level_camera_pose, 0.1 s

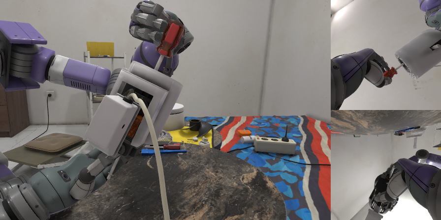R -60 135 342, 72 -70 2, 22 26 94, 75, tips 22 4 124, 21 95 125, 4 95 125, -13 93 122. L 4 -28 370, 39 16 -91, 86 30 42, 19, tips 16 -30 124, 23 -64 125, 6 -63 125, -10 -43 55. Camera 375, 0 23 97, 100 -2 0
R485534336572430502522526594075t500500500i500500500m500500500r500500500 L501493342539516409586530542019t500500500i500500500m500500500r500500500

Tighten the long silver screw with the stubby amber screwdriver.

R485533336572430502522526594061t498559482i500461497m500480498r501490500 L501493341559532426571524566004t502485496i499510497m500506497
